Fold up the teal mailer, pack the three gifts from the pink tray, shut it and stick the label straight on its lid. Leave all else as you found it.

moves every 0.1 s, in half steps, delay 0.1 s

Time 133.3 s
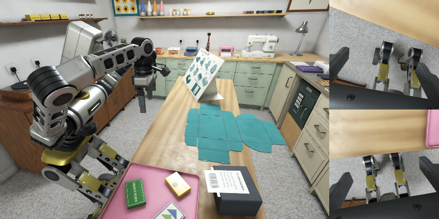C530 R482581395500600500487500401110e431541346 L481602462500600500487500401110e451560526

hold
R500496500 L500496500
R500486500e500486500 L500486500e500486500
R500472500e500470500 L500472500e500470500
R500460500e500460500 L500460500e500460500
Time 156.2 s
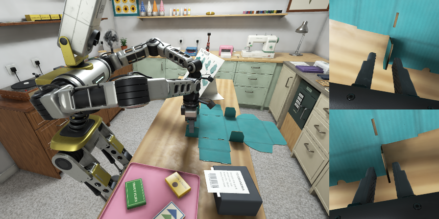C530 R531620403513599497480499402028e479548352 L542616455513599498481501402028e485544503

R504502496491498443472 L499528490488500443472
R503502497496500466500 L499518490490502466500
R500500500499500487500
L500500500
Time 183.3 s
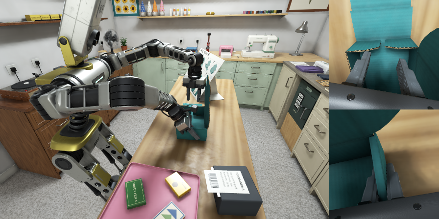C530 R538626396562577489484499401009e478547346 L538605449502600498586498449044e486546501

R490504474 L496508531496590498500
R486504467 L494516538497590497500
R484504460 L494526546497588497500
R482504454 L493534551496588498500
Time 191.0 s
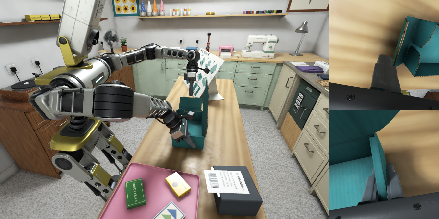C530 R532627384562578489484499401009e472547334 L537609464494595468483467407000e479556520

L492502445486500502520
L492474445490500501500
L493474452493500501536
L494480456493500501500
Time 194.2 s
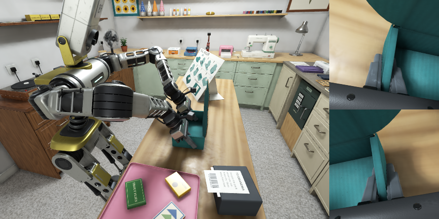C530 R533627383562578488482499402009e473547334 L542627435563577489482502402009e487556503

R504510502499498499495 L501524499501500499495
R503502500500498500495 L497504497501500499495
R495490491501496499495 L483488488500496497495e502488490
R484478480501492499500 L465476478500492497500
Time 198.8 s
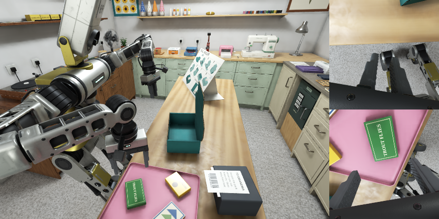C530 R474610337500600500404500472079e416557294 L485600450512599493450500413020e471541525

R507578475
R502558487
R500538497499500499474
R500518500
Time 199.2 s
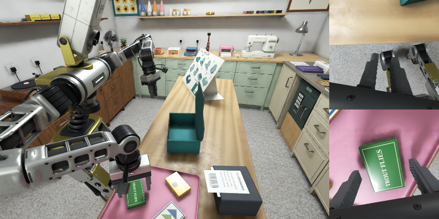C530 R475627330500600500404500473079e414560294 L485600450512599493450500413020e471541525

hold
hold
R500502500
R500484500
R500456500
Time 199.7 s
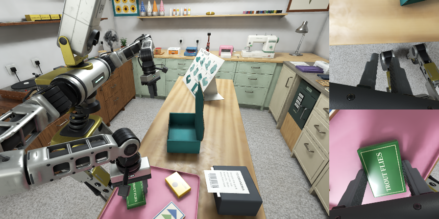C530 R475629330500600500404500473057e415561294 L485600450512599493450500413020e471541525

R500404500
R500370500
R499408501
R499466501
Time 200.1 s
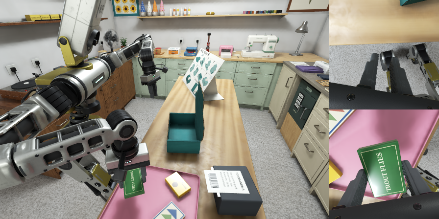C530 R475611330501600500404501473057e413559294 L485600450512599493450500413020e471541525

hold
hold
R547498530500462500500
R593498558500422500500
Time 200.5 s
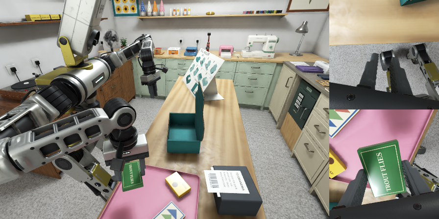C530 R475606330500600500404500473057e413559294 L485600450512599493450500413020e471541525

R614498572500408500500
R609498573501410499500
R599498580501418499500
R588500588501430499500
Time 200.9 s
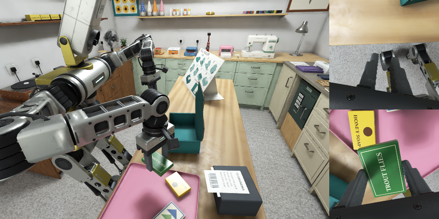C530 R497606344499600500437500422057e439548302 L485600450512599493451500413020e471541525

R570502599500444497500
R554502608500456497500e581488575
R540502619500468500500e574486582
R528504624500478500500e566492586
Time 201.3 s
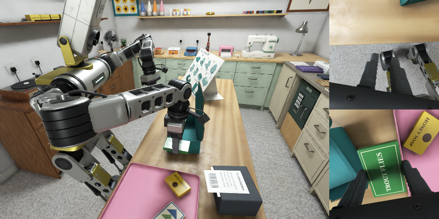C530 R513606365500600500477500403057e459545317 L485600450512599493450500413020e471541525

R521510620501484499500e557500584
R516520605501488499500
R510540575501492499500
R508560547501494499500
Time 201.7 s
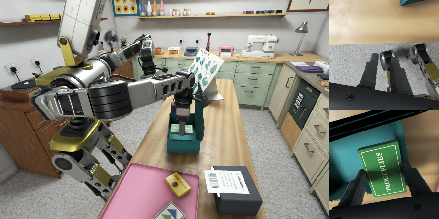C530 R518609390499600500490500400057e472545335 L485600450512599493450500413020e471542525

R505576523
R501580513
R500564506
R500540500500500500517
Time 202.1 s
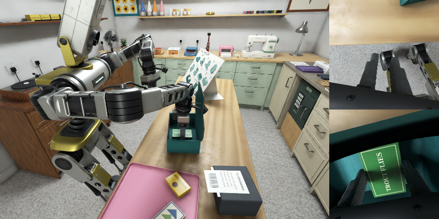C530 R519624397500600500493500400057e477553341 L485600450512599493450500413020e471541525

R500518500
hold
hold
R500492497
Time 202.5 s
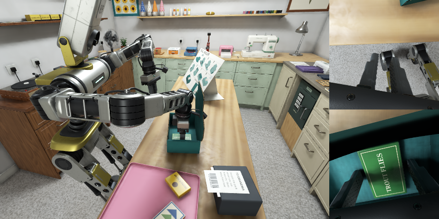C530 R519630397500600500493500400074e477555341 L485600450512599493450500413020e471541525

R500450494
R499408490500502500509e486446488
R497402476500504500500e480448475
R492422456500508500500e474464461
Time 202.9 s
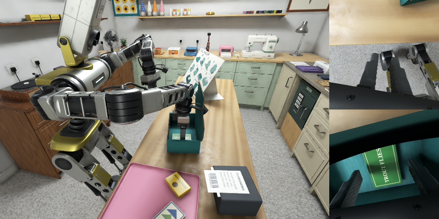C530 R519619396500600500492500400083e476550340 L485600450512599493450500413020e471541525

R488450426500512500500e465478442
R485474402500516500500e454486428
R480490388499520501500
R480494385499522501500
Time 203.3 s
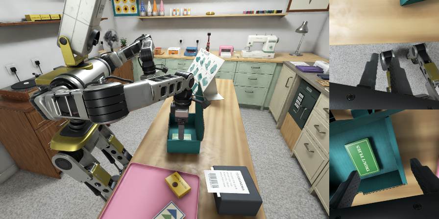C530 R517607381501600500484501401083e468544328 L485600450512599493450500413020e471541525

R480496390500526500500
R479498399500534500500
R476502416499548501500
R475504433499562501500e457502466
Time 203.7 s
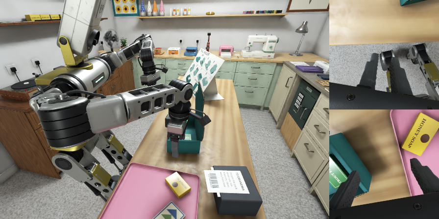C530 R512606357501600501464501407083e455546313 L485600450512599493450500413020e471541525

R475506447500576500500e460500472
R476506460500578500500e464500476
R484504477500550500500e479500487
Re493500496
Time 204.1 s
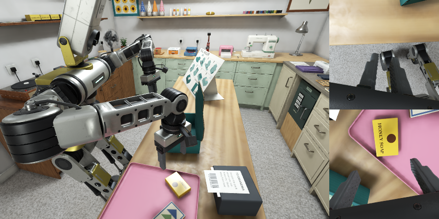C530 R506607345500600500422501438083e446546306 L485600450512599493450500413020e471541525

hold
R501500501499500501500
R500500500
hold
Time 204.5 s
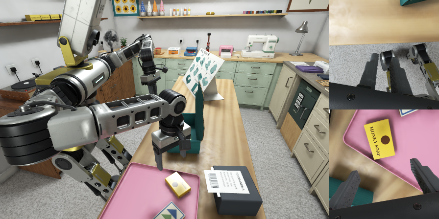C530 R506607344500600500417500444083e445546306 L485600450512599493450500413020e471541525

R502506496500500500491
R515540481
R527574467
R525586468
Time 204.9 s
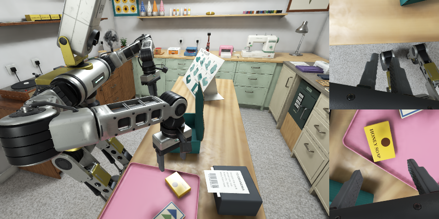C530 R507611343500600500417500444074e446548305 L485600450512599493450500413020e471541525

R515578481
R506558492
R503538497501500499473
R500518500
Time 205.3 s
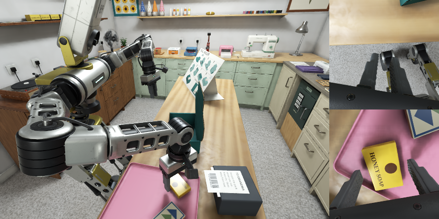C530 R511627338500600500417500444074e449554306 L485600450512599493450500413020e471541525

R500504500500500500500
hold
R500496500
R500478500
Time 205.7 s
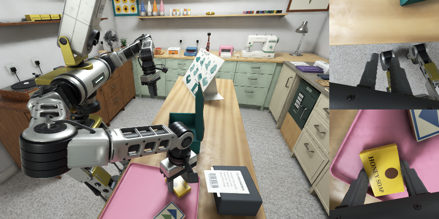C530 R511629338500600500417500444051e449555306 L485600450512599493450500413020e471541525

R500452500
R501402501e489462500
R500370500e484450501
R499408501
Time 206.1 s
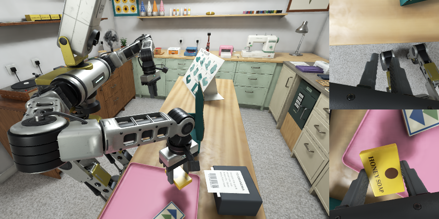C530 R511614338500600500417501444051e447551306 L485600450512599493450500413020e471541525

R500468500
hold
hold
R500498527500462500500
